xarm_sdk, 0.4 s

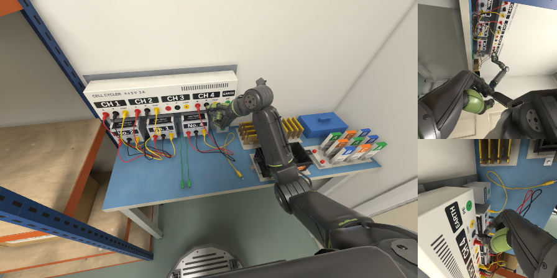R 584 -88 223, 64 75 -17, 0 -22 -98, 0, tips 14 36 124, 16 58 125, 6 45 62, -10 43 56, -22 41 51. L 70 213 47, -6 -75 66, -96 22 15, 10, tips 15 -34 125, 21 -59 126, 4 -59 126, -13 -60 122, -28 -62 109. Base. Head -9 49. Camera 97 -11 611, 65 -10 -75, -15 -99 0
right.set_servo_cartesian([583.9, -87.7, 222.6, -99.7, -8.0, -39.3])
right.set_gripper_position(2)
right.move_thumb(14.4, 36.0, 123.8)
right.move_index(15.9, 57.6, 124.8)
right.move_middle(6.5, 44.8, 62.5)
right.move_ring(-10.0, 43.2, 55.8)
right.move_little(-21.8, 41.5, 51.1)
left.set_servo_cartesian([70.4, 212.7, 47.4, 13.0, -47.0, 67.8])
left.set_gripper_position(88)
left.move_thumb(15.1, -34.1, 124.6)
left.move_index(21.0, -58.9, 125.6)
left.move_middle(4.1, -59.3, 125.6)
left.move_ring(-12.5, -60.3, 121.8)
left.move_little(-27.6, -61.8, 109.4)
base.move(0.0, 0.0, 0.0)
head.move(-8.6, 48.6)

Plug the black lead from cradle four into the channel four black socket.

right.set_servo_cartesian([588.3, -87.9, 222.3, -99.7, -8.0, -39.4])
right.set_gripper_position(0)
right.move_thumb(16.1, 45.3, 121.2)
right.move_index(17.4, 48.8, 121.2)
right.move_middle(6.4, 44.8, 62.9)
right.move_ring(-10.4, 42.8, 55.8)
right.move_little(-21.4, 41.5, 51.0)
left.set_servo_cartesian([70.2, 212.7, 47.4, 13.0, -47.0, 67.8])
left.set_gripper_position(87)
left.move_thumb(15.2, -34.2, 124.6)
left.move_middle(4.1, -59.3, 125.7)
left.move_ring(-12.5, -60.2, 121.9)
left.move_little(-27.5, -61.4, 109.4)
